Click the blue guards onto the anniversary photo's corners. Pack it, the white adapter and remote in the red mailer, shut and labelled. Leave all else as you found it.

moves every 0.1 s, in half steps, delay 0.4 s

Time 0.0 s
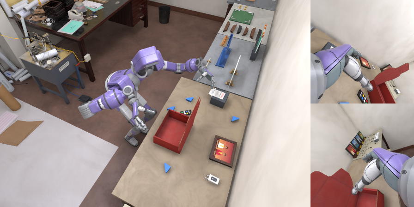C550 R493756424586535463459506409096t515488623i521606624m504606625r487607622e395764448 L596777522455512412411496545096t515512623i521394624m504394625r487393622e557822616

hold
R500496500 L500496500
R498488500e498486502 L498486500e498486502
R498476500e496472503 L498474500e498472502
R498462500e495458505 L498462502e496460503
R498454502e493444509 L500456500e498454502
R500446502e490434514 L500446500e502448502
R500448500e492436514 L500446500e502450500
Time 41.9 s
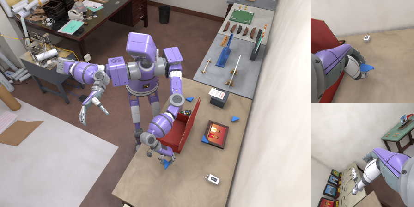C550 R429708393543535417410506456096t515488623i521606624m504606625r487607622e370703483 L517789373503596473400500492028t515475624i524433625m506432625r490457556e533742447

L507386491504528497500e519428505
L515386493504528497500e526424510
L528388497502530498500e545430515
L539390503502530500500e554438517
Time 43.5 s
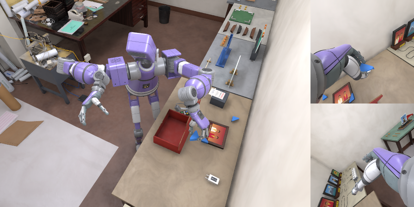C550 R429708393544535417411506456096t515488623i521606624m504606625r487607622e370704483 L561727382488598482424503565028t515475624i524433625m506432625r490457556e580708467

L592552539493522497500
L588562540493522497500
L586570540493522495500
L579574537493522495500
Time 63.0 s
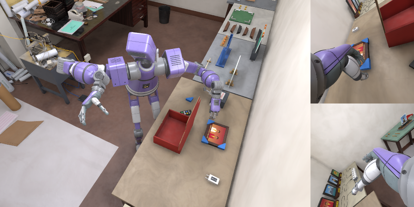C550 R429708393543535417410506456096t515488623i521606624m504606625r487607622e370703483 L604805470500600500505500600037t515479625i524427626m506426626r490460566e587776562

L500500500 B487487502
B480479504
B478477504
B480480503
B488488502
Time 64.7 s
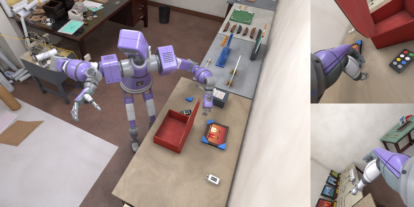C550 R419708399544535417411506455096t515488623i521606624m504606625r487607622e358703489 L593805478500600500504500600037t515479625i524427625m507427625r490460566e575776570

L502482559489484508500
L502496583487480506500t500501500
L486506596489480504500
L463504592492484503500
L448504586499488508500
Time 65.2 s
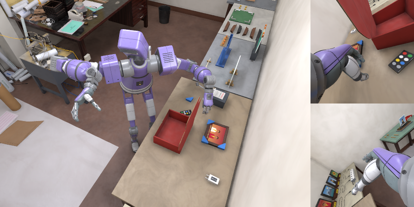C550 R419708399544535417411506455096t515488623i521606624m504606625r487607622e358703489 L593801482497600496498504600043t515482625i524424625m507424625r490460566e569778575

L442504579505492515500
L441508571508496525500
L444512562509496531500
L455518548509498527500
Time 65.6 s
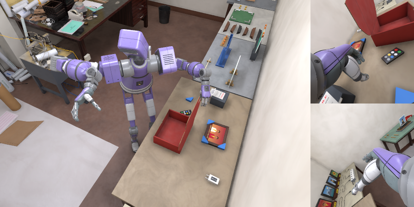C550 R418708399544535417411506455096t515488623i521606624m504606625r487607622e358703489 L588802501495599488485511598044t515483625i524423625m507424625r490460566e547782588

L471520531505500517500
L484516515504502510500
hold
hold
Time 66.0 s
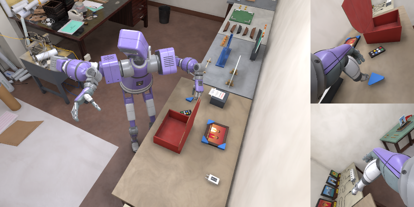C550 R418708399544535417411506455096t515488623i521606624m504606625r487607622e358703489 L576803515479597492480503598044t515483625i524423625m507424625r490460566e535779594

L502500500
hold
hold
hold
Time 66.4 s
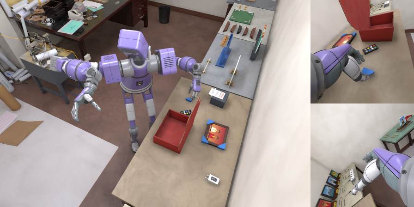C550 R418708399544535417411506455096t515488623i521606624m504606625r487607622e358703489 L573806518473596495481500598044t515483625i524423625m507424625r490460566e533778595

L502522500
L502542500
L502550500
L500544500500498500500
L500526500
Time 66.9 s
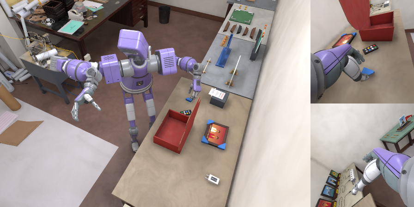C550 R418708399544535417411506455096t515488623i521606624m504606625r487607622e358703489 L573807518473596495481500598044t515483625i524423625m507424625r490460566e533779595

hold
hold
Lt500496500i500502500m500503500
Lt500494500i500505500m500505500
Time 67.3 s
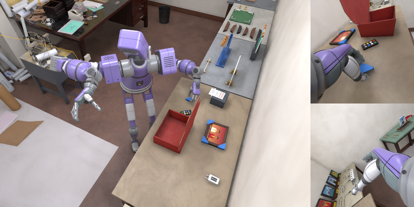C550 R418708399544535417411506455096t515488623i521606624m504606625r487607622e358703489 L573816518473596494480500598044t515483625i524423625m507424625r490460566e530781594

Lm500505500
Lt500495500i500505500m500505500
Lt500495500i500504500m500505500
Li500504500m500505500
Lt500499500i499500500m500501500
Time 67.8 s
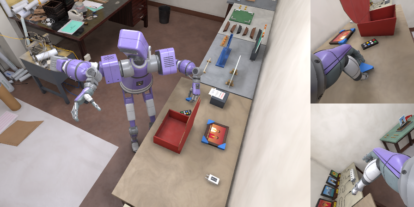C550 R418708399544535417411506455096t515488623i521606624m504606625r487607622e358703489 L573816518473596494480500598034t515477625i524428625m507429625r490460566e530781593

Lt500494499i500501500m499502499r500500499
Lt501490497i500503499m499504498r500500497
Li500504499
L500498498t501491498i499506499m500506498r500500497
L500482498r500500497e506502497
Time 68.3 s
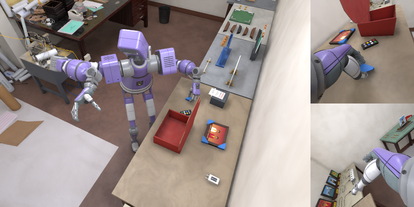C550 R418708399544535417411506455096t515488623i521606624m504606625r487607622e358703489 L573816518473596494480500598030t515476625i523430625m507431626r490460566e530781594

L500466500i499505499
L500458500t500491498r500500497
L500464500
L500476500r500499497
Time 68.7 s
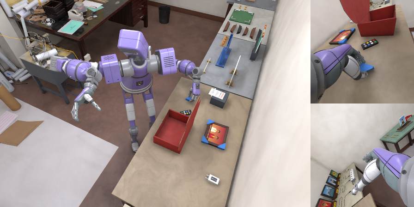C550 R418708399544535417411506455096t515488623i521606624m504606625r487607622e358703489 L573815518473596494480500598028t515475624i524431625m506432625r490460562e531781593

hold
hold
Lr500499499
hold
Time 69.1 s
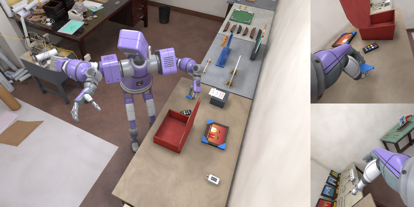C550 R418708399544535417411506455096t515488623i521606624m504606625r487607622e358703489 L573807518473596494480500598028t515475624i524431625m506432625r490459558e533780594

hold
L514486489497500496500r500499499
L532470476496500490500
L554460460495494485500
L567460450495484481500
L576464444495472481500
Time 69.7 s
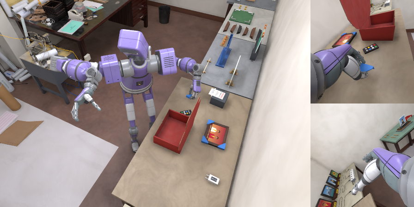C550 R418708399544535417411506455096t515488623i521606624m504606625r487607622e358703489 L574806517474596494480501598028t515475624i524431625m506432625r490458556e534780594

L579464440495462483500
L581466438496458490500
L582466435497454496500e577502450
L582468433498450502500
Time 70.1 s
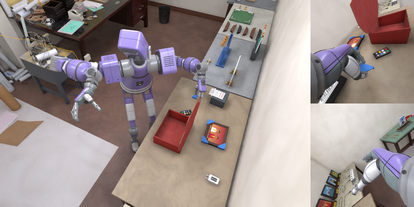C550 R418708399544535417411506455096t515488623i521606624m504606625r487607622e358703489 L588798508486598489470507595028t515475624i524431625m506432625r490457556e546780590

L580472434501444506500
L572480433504440510500
L563490430504438510500
L556502425501434508500
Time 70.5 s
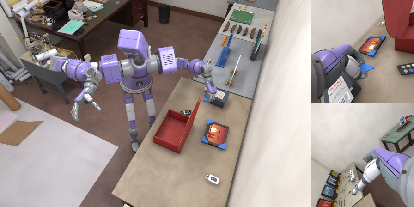C550 R419708399544535417411506455096t515488623i521606624m504606625r487607622e358703489 L607791493494599484438509578028t515475624i524431625m506432625r490457556e562780580

L550516423501434504500
L542528424498436500500
L539538422496438499500
L537542429493444497500
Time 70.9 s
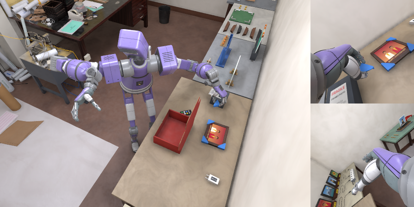C550 R418708399544535417411506455096t515488623i521606624m504606625r487607622e358703489 L619789478494598483410502545028t515475624i524431625m506432625r490457556e579773566

L536542437493450497500
L535546441492450499500
L531548442490450500500
L522546452492458499500
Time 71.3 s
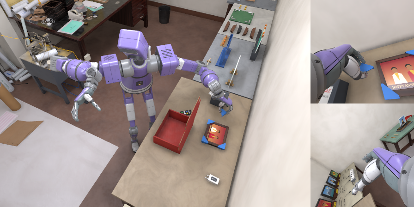C550 R418708399544535417411506455096t515488623i521606624m504606625r487607622e358703489 L628797463503598480400504505028t515475624i524431625m506432625r490457556e590765550

L511536468494470499500
L506522485496484499500
hold
hold
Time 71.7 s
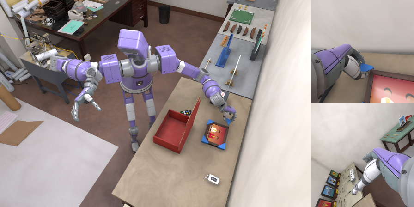C550 R419708399544535417411506455096t515488623i521606624m504606625r487607622e358703489 L634804453509597476403503476028t515475624i524431625m506432625r490457556e589772532

L498500500500500500500
hold
hold
hold
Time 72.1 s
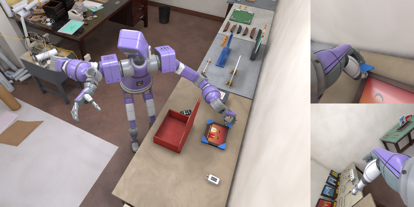C550 R418708399544535417411506455096t515488623i521606624m504606625r487607622e358703489 L634807451511596475405503469028t515475624i524431625m506432625r490457556e588774528

L500514498502498500500
L500528498
L499534496t499491498
L498528498
L496520499
L496512499t500493499i499503499m501504499
